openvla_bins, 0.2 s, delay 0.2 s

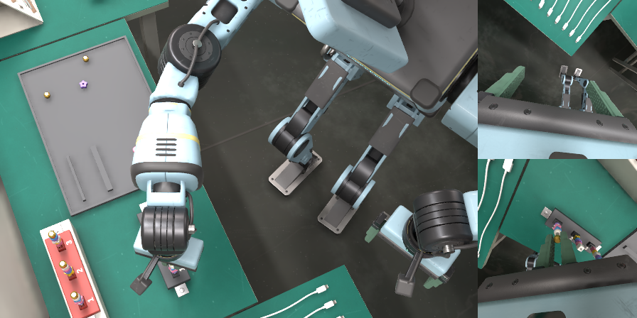R -125 191 1203, -5 39 92, -96 -28 7, 12. L 270 165 1077, -4 39 92, -77 -60 22, 110. Base. Camera 2099, 4 -39 -92

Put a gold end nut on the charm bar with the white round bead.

128 130 132 128 128 128 17 128 128 128 128 128 128 255 128 128 128
